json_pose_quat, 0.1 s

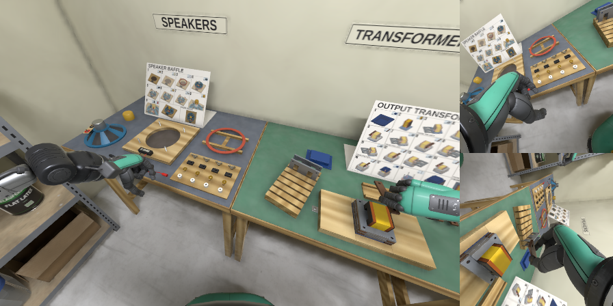R 337 -427 177, 63 -16 -76, 25 97 0, 5, tips 15 32 124, 16 60 125, 7 45 63, -10 42 56, -22 42 51. L 397 243 169, -4 -17 -98, -97 26 -1, 26, tips 15 -18 125, 15 -75 126, 6 -43 74, -10 -40 66, -22 -39 60. Base. Head 0 42. Camera 100 -1 584, 72 0 -70, 0 -100 0
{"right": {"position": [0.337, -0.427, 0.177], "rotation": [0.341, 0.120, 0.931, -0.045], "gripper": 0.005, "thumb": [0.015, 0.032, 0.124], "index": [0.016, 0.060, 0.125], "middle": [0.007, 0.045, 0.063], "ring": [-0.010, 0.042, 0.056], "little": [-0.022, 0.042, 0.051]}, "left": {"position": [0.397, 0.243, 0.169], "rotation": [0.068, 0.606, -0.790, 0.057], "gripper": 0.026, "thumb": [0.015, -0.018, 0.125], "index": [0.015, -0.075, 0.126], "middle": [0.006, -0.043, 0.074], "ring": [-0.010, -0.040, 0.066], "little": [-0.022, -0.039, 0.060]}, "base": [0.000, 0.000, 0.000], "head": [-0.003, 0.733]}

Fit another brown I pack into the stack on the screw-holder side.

{"right": {"position": [0.330, -0.438, 0.172], "rotation": [0.353, 0.132, 0.925, -0.047], "gripper": 0.000, "thumb": [0.017, 0.050, 0.117], "index": [0.019, 0.042, 0.118], "ring": [-0.011, 0.042, 0.056], "little": [-0.021, 0.041, 0.052]}, "left": {"position": [0.397, 0.244, 0.169], "little": [-0.021, -0.039, 0.060]}}
